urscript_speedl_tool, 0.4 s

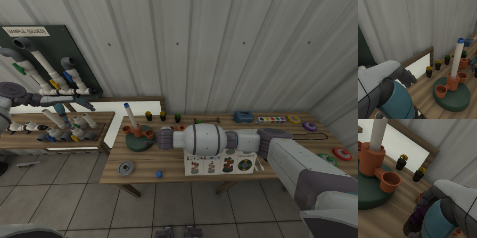R -82 682 402, 0 100 1, -3 -1 100, 44, tips 21 26 153, 30 90 154, 6 90 154. L -560 503 461, 38 90 -20, -47 0 -88, 119, tips 22 14 152, 30 -130 154, 6 -130 154. Base. Camera 786, 0 75 66, 100 0 0

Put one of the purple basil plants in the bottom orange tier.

speedl(in_tool([0.004, -0.002, -0.012, 0.00, 0.00, 0.00]), a=5) # right
rq_move(193) # right
set_thumb([0.000, 0.000, 0.000]) # right
set_index([0.000, 0.000, 0.000]) # right
set_middle([0.000, 0.000, 0.000]) # right
speedl(in_tool([0.000, 0.000, 0.000, 0.00, 0.00, 0.00]), a=5) # left
rq_move(0) # left
set_thumb([0.000, 0.000, 0.000]) # left
set_index([0.000, 0.000, 0.000]) # left
set_middle([0.000, 0.000, 0.000]) # left
set_base([0.000, 0.000, 0.000])
